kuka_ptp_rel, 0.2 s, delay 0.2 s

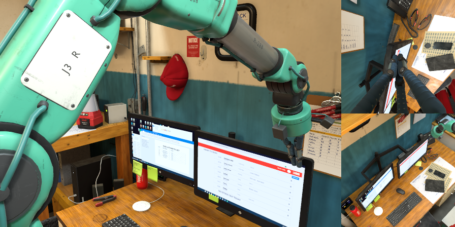R joints 0 8 20 87 1 41 -148, 842 -2 1260, 42 1 -91, -49 -84 -24, 2. Torso joints 154. Camera 38 -344 1599, 63 74 -23, 76 -65 -1

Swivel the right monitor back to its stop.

PTP_REL {A1 -2.23, A2 -1.82, A3 0.45, A4 1.85, A5 0.54, A6 -0.75, A7 1.98}
GRIP(0.3)
